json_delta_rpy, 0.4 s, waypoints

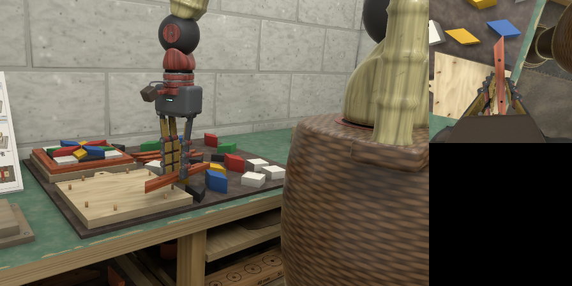R 416 168 947, -1 0 -100, -99 -12 1, 21. Base. Camera -138 673 1186, 65 -73 -23, -74 -67 5

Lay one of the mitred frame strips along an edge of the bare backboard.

{"arm": {"position": {"x": 2.5, "y": 86.2, "z": -1.9}, "rotation": {"roll": 0.4, "pitch": 0.1, "yaw": -15.9}, "grip": 0.09}, "base": {"forward": 0.1, "left": 0.0, "turn_left": 0.0}}
